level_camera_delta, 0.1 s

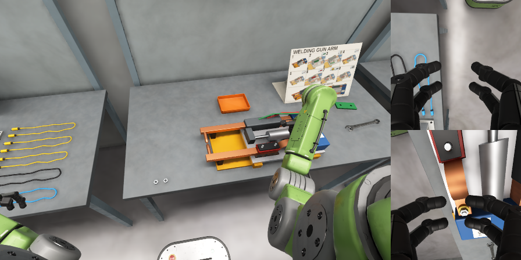R 437 672 427, 16 99 -1, 4 1 100, 25, tips 18 -20 130, 18 21 131, -18 20 131, -18 -20 130. L -569 623 114, 0 100 0, 15 0 -99, 45, tips 18 31 147, 18 -30 147, -18 -30 147, -18 30 147. Base. Head -9 54. Camera 806, 0 81 58, 100 0 0

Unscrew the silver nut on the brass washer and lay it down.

R551503507500533499501t500500500i500500500m500500500r500501500 L500500500500500500501t500500500i500500500m500500500r500500500 B500500500
